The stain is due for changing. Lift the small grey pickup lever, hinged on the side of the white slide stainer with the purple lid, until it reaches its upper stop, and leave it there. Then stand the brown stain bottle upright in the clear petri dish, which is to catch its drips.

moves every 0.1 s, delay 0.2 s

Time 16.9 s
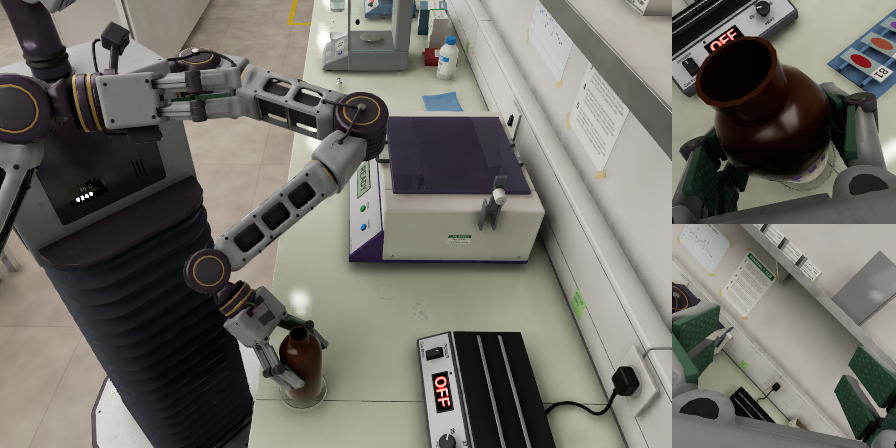C543 R470571388595507531531459414112e366639321 L486690368568565465455500411072e512628461

hold
L499499501
L499499501
hold
L499500501500500500532
hold
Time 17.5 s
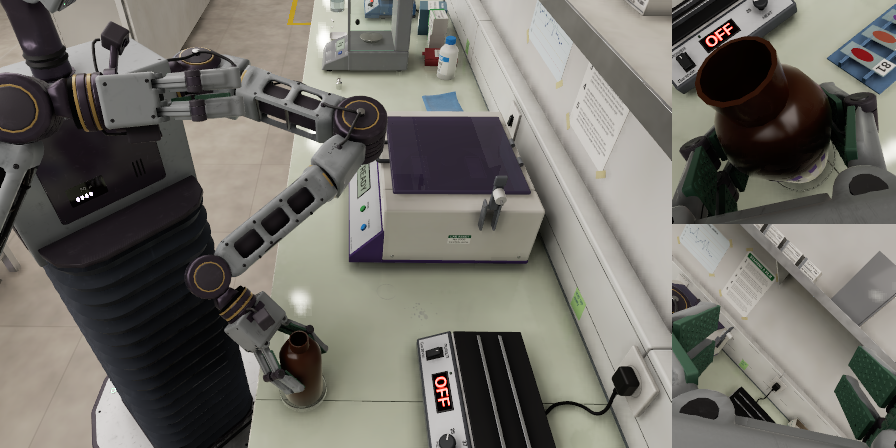C543 R470571388595507531531459414112e366639321 L486693368568564465454500411072e511630460

hold
hold
hold
hold
hold
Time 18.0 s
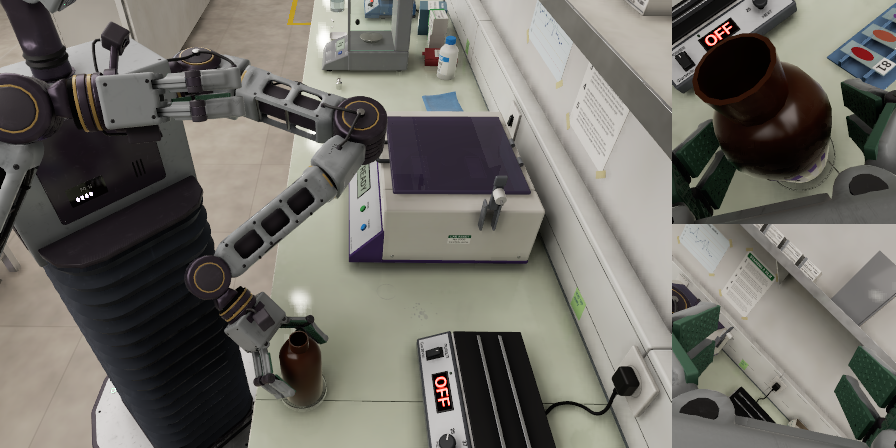C543 R470571388595507531531459414112e366639321 L486693368568564465454500411104e511630460

hold
L499498501
L498498501e500496498
L497498502e499489494
L489494506e498485491
L480489510e497480488
L471483515e494470482
L465479518e491466479
